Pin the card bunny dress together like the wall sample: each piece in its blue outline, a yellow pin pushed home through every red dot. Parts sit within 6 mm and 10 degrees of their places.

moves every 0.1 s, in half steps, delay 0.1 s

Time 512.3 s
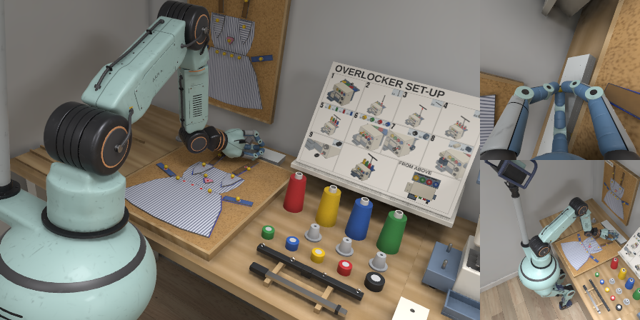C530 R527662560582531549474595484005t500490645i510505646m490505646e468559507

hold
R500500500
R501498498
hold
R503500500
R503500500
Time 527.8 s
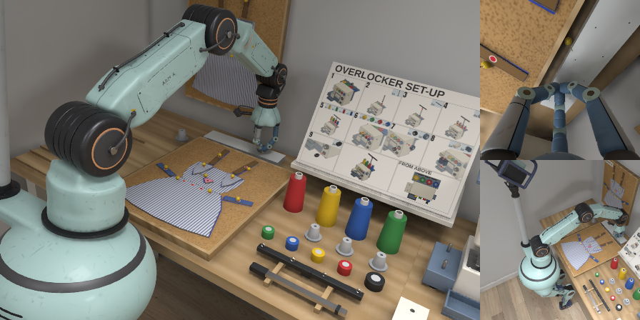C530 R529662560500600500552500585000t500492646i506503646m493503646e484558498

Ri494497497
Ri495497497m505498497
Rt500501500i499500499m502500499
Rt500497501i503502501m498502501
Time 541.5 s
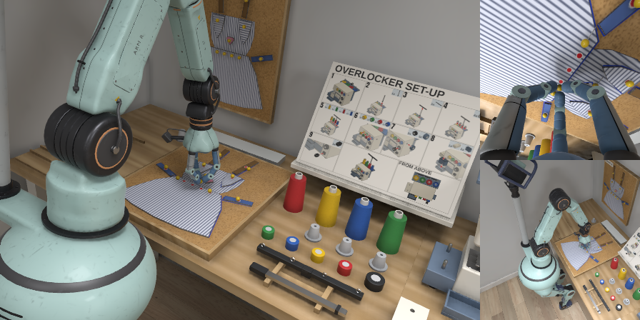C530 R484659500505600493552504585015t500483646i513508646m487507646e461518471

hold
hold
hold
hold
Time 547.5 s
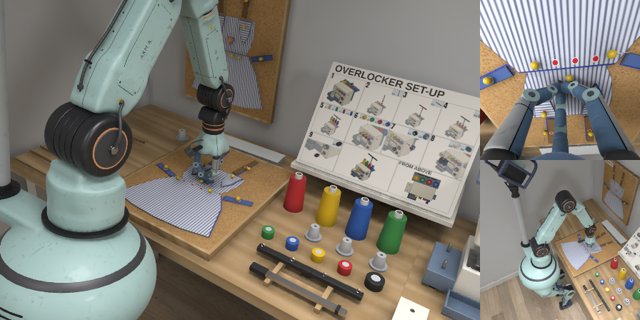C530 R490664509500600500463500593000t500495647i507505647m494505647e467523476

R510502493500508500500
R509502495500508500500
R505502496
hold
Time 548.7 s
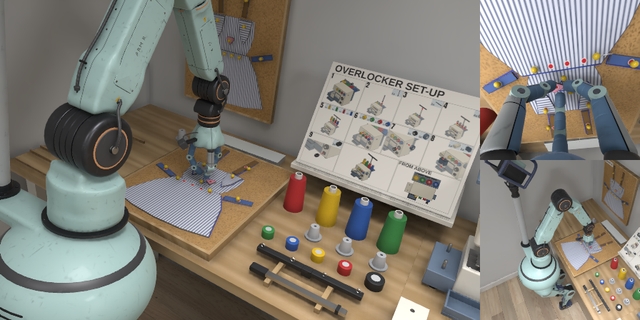C530 R485658508500600500468500595019t500482646i515509646m485509646e462519472

hold
hold
hold
R490510503
R482518504
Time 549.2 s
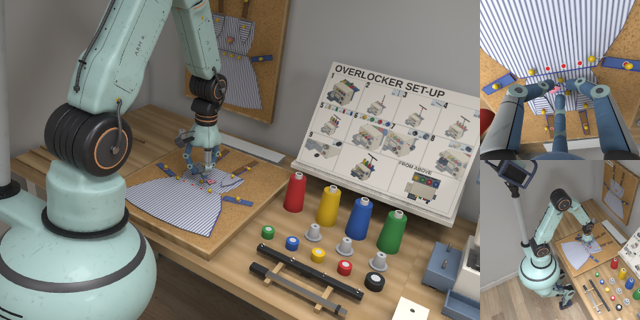C530 R484658508500600500468500595021t500482646i516510647m484509646e462519473

R485522503500502500500
R492522501
R496514499
hold
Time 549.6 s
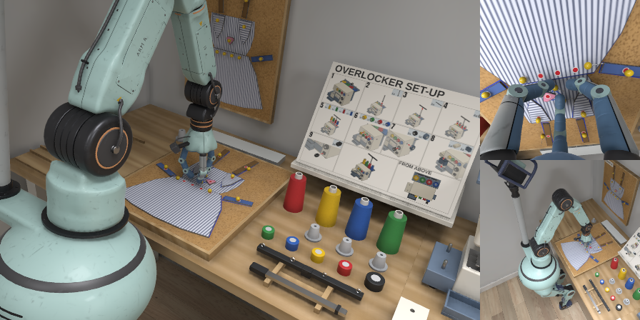C530 R482663508500600500469500595021t500482646i517510647m484509646e463521476

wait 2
R502502501
hold
R500504500
hold
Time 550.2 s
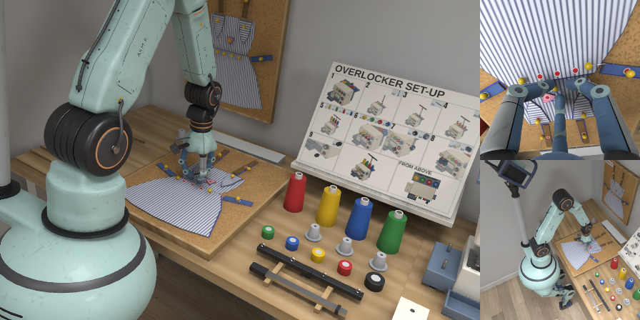C530 R482663508500600500469500595021t500482646i517510647m484509646e463522476

R500502500
R500502500
R500504500
R500504500
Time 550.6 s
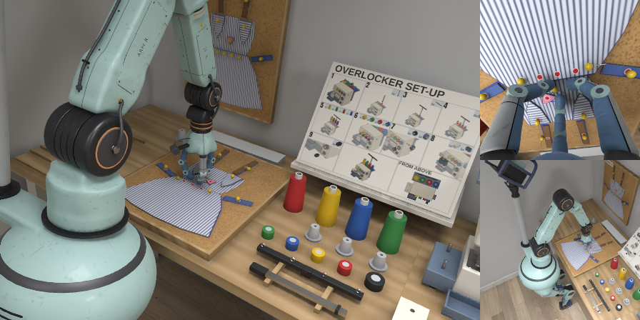C530 R482663508500600500469500595021t500482646i517510647m484509646e463522476

R500504500
hold
R500500500
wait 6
R500498500501500498500t500500501
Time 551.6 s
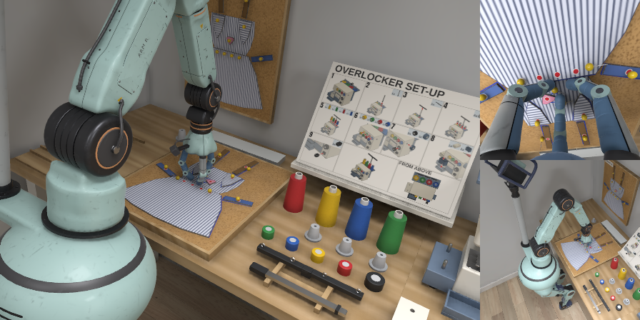C530 R482664508500600500469500595021t500482646i517510647m484509646e463522477

R502498497
R505500496
R508500496
R508500496
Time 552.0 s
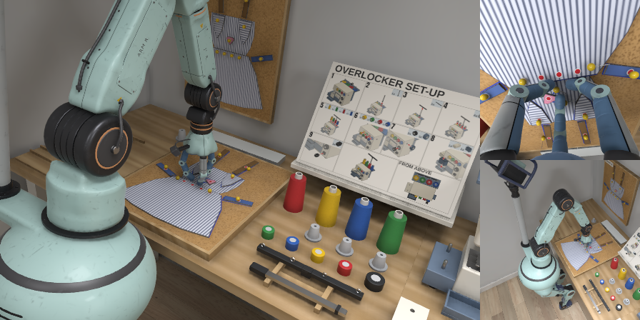C530 R483664508500600500469500595021t500482647i517510647m484509646e463522476

R508500496
R505500496
Rt500500499
hold
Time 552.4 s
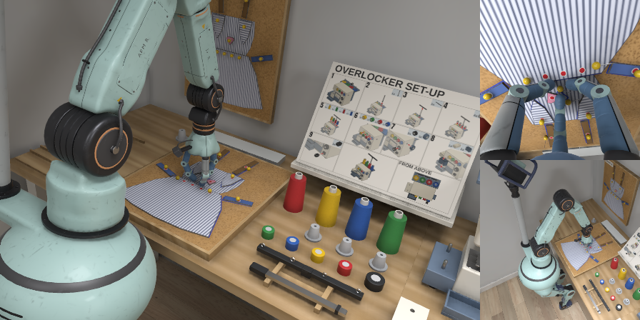C530 R484664507500600500469500595021t500482646i517510647m484509646e464522476

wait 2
R500502500
Rt500504500i496497500m503498500
R500502500
Ri495497500m504498501
Rt500504500i495497499m504498500
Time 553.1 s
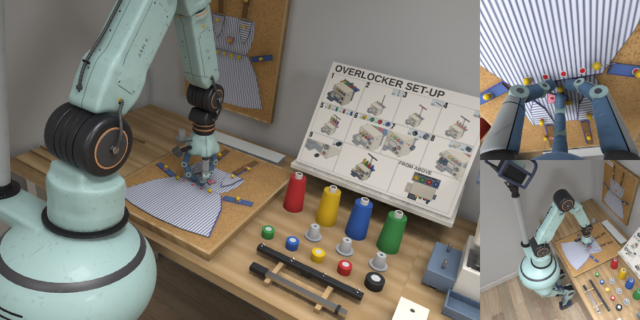C530 R484664507500600500469500595015t500485646i514508647m486508646e464522476

Rt500504501i495497500m504498500
Ri495498500m505497500
Rt500505500i496498500m504497500
Rt500506500i500500499m500500499
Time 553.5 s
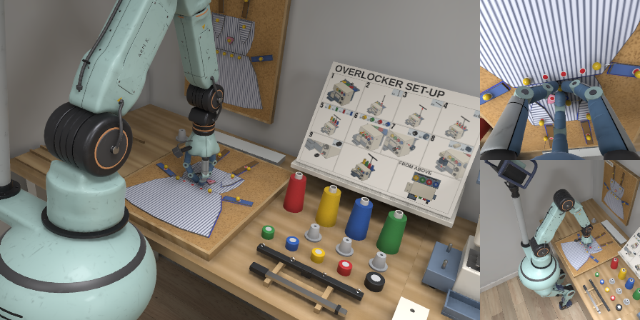C530 R484664507500600500469500595006t500489647i509505647m490506647e464522476

Rt500502499i497499498m503498498
Rt500504497i492496496m508496496
Rt500505496i491495495m510494495
Ri492495496m508495496
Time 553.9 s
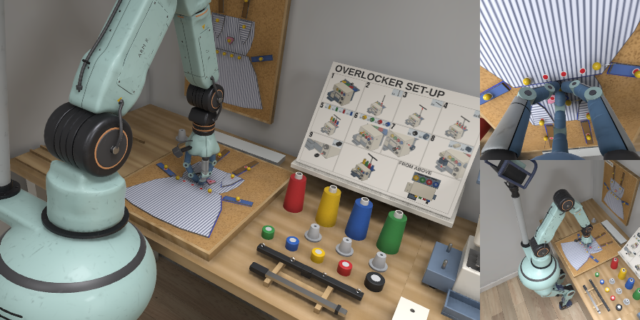C530 R484664507500600500469500595003t500491646i508505646m491505647e464522476

Rt500504498
Rm505497497
hold
hold
R500500500m506498497
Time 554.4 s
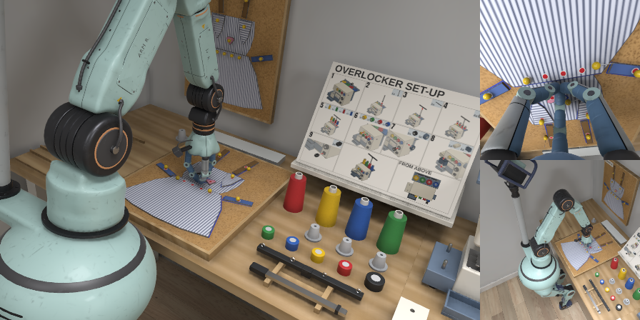C530 R484664507500600500469500595000t500492646i506504645m493504646e464522476

hold
hold
hold
Rm504496497
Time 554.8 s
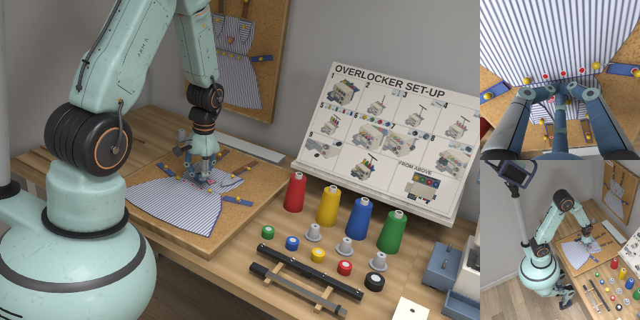C530 R484663507500600500469500595000t500493645i505503645m494505645e464522476

Rt500501499i498498498m502497498
Rt500496500i503502500m497501500
Rt500491501i509505501m492504501
Rt500490501i511506502m490505502
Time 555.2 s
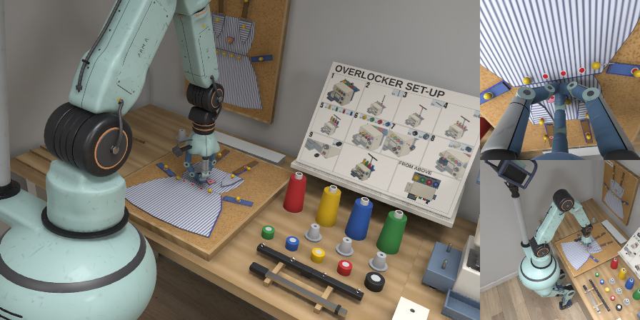C530 R484663507500600500469500595000t500491645i506504645m493504645e464522476

Rt500492501
Rt500497501m496502501
Ri501501500m499501500
Rt500501500
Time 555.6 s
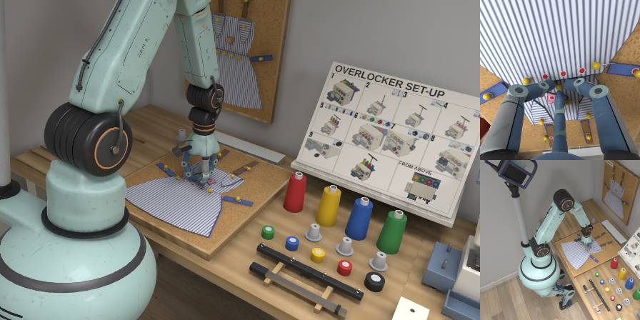C530 R484664507500600500469500595019t500482647i515509646m485509647e464522476

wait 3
R499500494
R499502492
hold
R500500497
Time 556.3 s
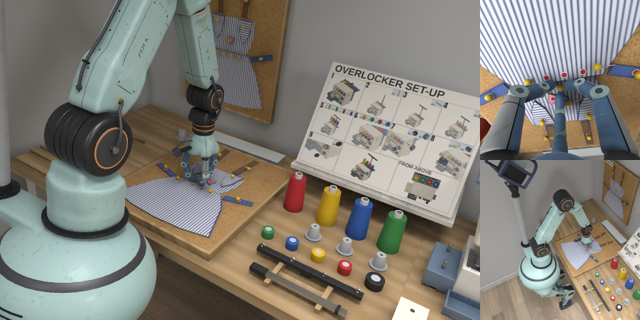C530 R484664506500600500469500595019t500483646i515509646m485509647e464522475

hold
hold
hold
R500502500
hold
R500500500
hold
hold
hold
Rt500499500
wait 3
R500502500t500502500i499499500m502499500
Rt500504500i496498500m504498500
hold
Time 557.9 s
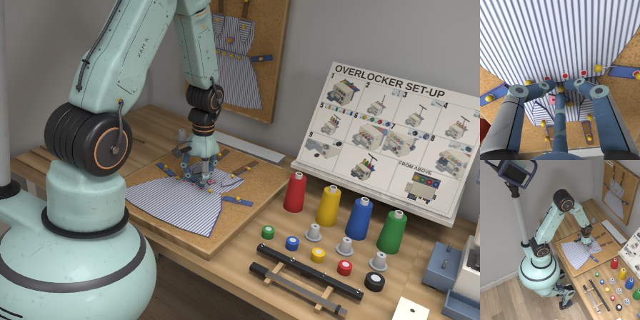C530 R484664506500600500469500595017t500484646i514508646m486508647e464522475

Rt500504500i496498500m504498500
Rt500504500i496498500m504497500
R499502502t500504500i496498500m504497500
Rt500504500i496497500m505497500
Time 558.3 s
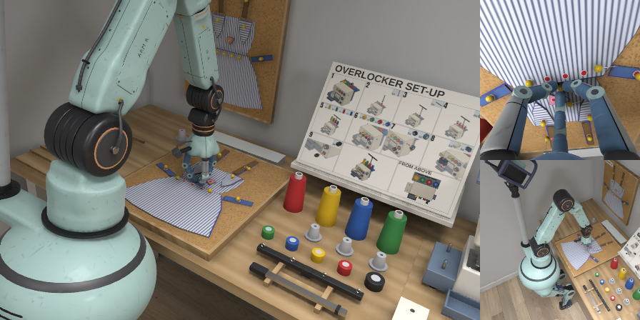C530 R484664506500600500469500595007t500489646i510506647m490505647e464522475

Rt500504500i496497500m505498500
Ri501500500m500500499
Rt500502498i495498497m505497496
Rt500504497i492496495m508496495
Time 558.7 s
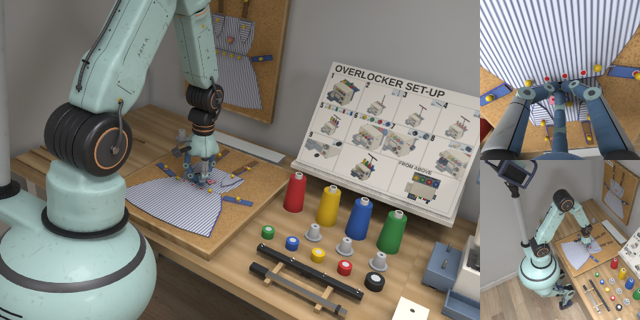C530 R484664506500600500469500595004t500490647i509505647m491505647e464522475

hold
Rt500505498
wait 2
Rt500502499i496498498m504498498
Rt500500499i499499500m501499500
Rt500498500i501501500m499501500
Rt500496500i503502500m497502500
Rt500495500i505503500m496503500
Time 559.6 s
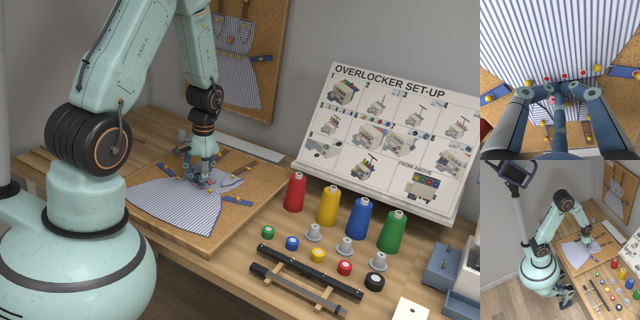C530 R483664506500600500469500595003t500490646i508505646m492504646e464522475

Ri504502500
Rt500498500m497502500
hold
Rm499500500
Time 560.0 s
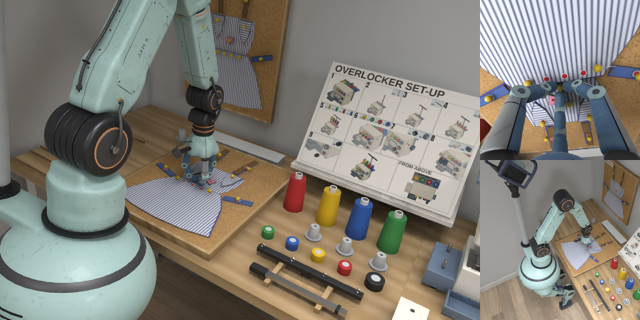C530 R483664506500600500469500595012t500486646i512507646m488506646e464522476

hold
hold
Rt500499501
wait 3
R500500500
R500500503
R498500506
R498500509500498500500
R498502509
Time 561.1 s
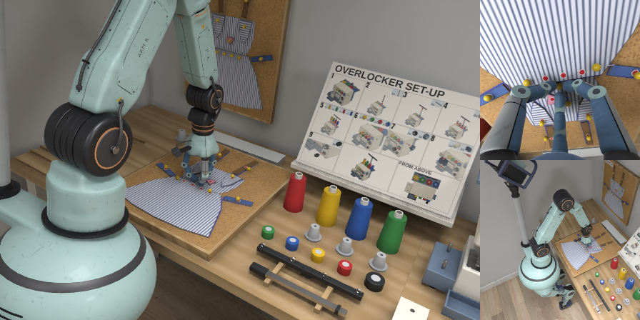C530 R483664507500600500469500595012t500485646i512507646m488506646e464522476

R500502507500498500500
R500502507500498500500
R498502509500498500500m499501500
R500500507500498500500t500498500i502501500m498502500
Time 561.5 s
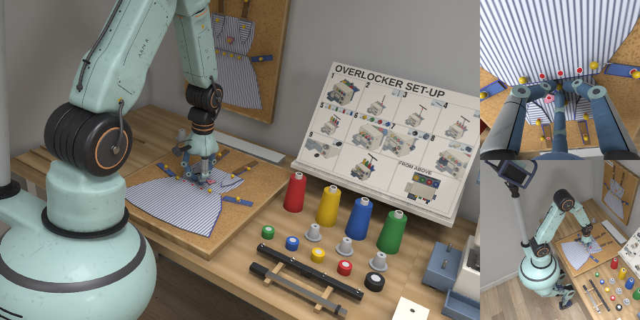C530 R483664509500600500467500594012t500485646i512507646m488507646e464523477

R499500504i503501500
Rm498502500
Ri502501501
hold
hold
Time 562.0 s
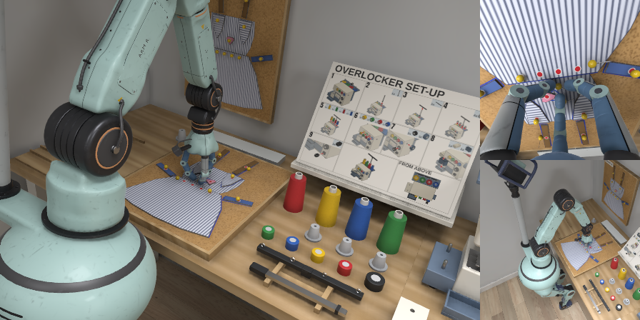C530 R483664509500600500467500594018t500483646i515508646m485509646e464523477

R498500496500492500500t500502499i497499499m502499499
R498500493500484500500t500505498i493496496m506496497
R499500494t500501500i497499499m501499500
R500500497t500503499i495497498m504498498
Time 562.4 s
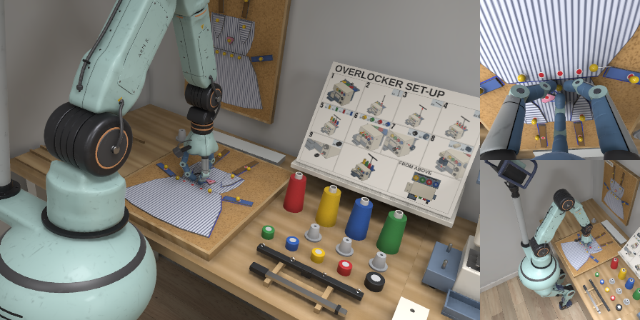C530 R482664508500600500460500592010t500486645i511506644m489507644e463522477

Rt500497501i504502502m497502502
hold
Ri504502502
Rt500499501
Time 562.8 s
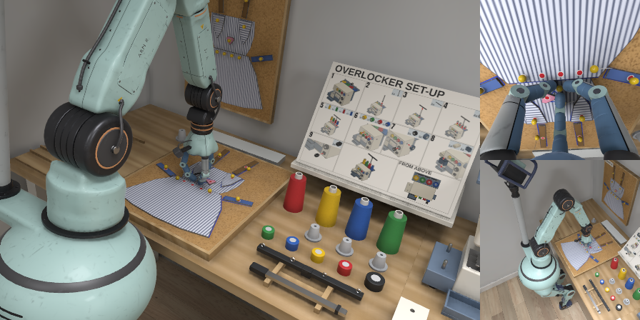C530 R482664508500600500460500592016t500484646i514508646m486508646e463522477

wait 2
R500502500
R500504500
R500504500
R500504500t500499500
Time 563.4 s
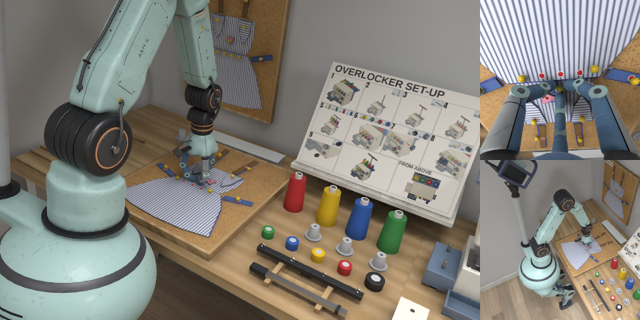C530 R482665508500600500460500592016t500484646i514508647m486508646e464523477

hold
R500500500
Rt500498501
hold
hold
Rt500498501
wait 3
R500502497t500502500i497498500m502498500
Rt500505500i496498500m504498500
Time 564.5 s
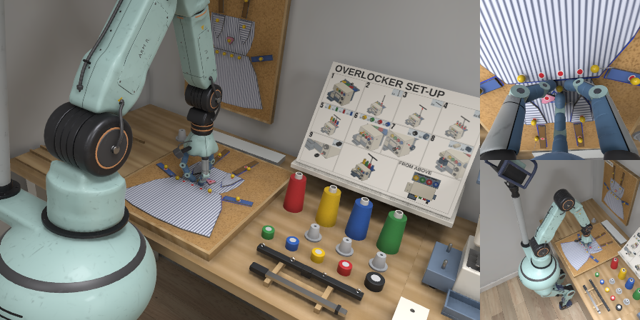C530 R483665508500600500460500592017t500484647i514508646m486508646e464523477

R500502500i496498500
Rt500505500i496498500m504498500
Rt500505500i496498500m504498500
Rt500501500i499499500m501499500
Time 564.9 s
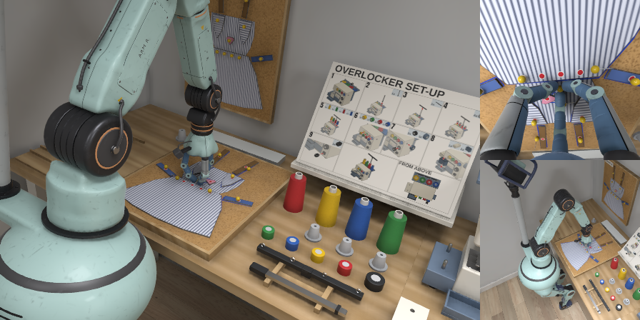C530 R482665508500600500460500592008t500488647i511506647m489506647e464523477

Rt500503498i495497497m505497497
R500504500t500506496i491495494m509495494
Rt500507496i490495494
Ri491495495
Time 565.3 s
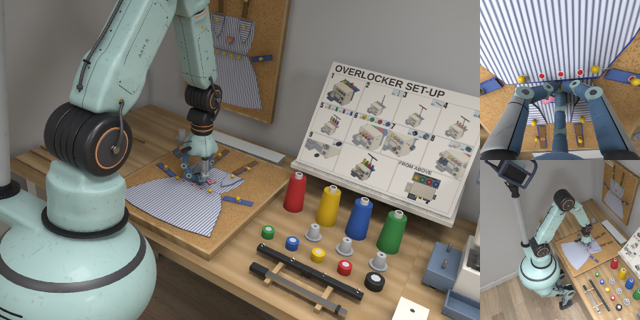C530 R482665508500600500460500592005t500490646i509505646m490506646e464523477

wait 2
R500498500
R500492500
R500480500
R500468500
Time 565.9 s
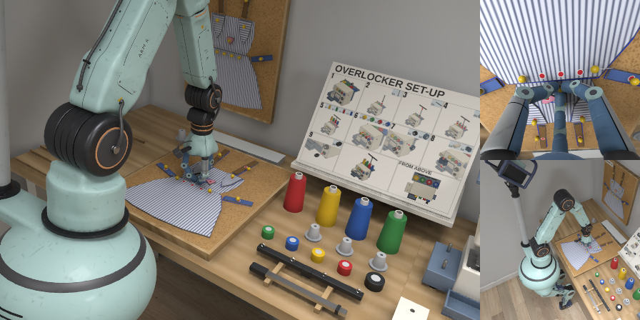C530 R482664508500600500460500592005t500490646i509505646m490506646e463521476

R500466500
R502470501
R502482501
hold
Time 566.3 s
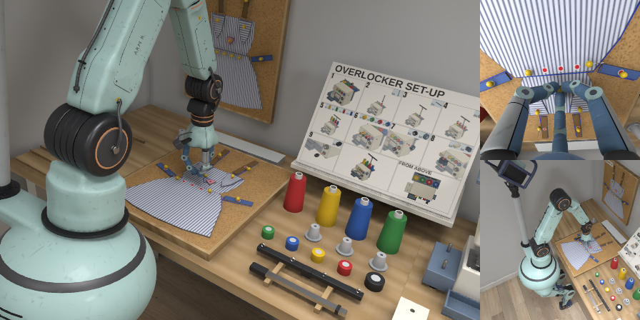C530 R483657508500600500460500592005t500490646i509505646m490506646e460518471

hold
hold
R505496509502492497500
R514492518505482491500
R520490523507476485500
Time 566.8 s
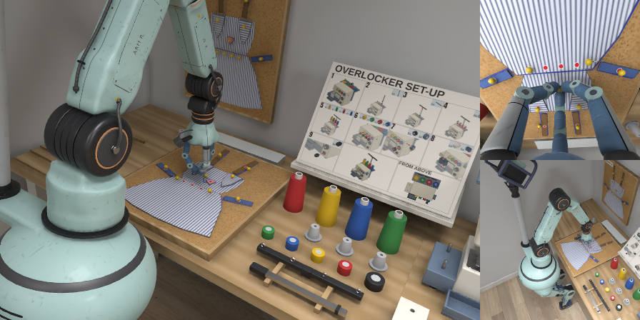C530 R484656510502600501456500590005t500490646i509505646m490506646e460518471

R525488527508472483500
R527486531507470480500
R527486531506470479500
R527488531506470479500
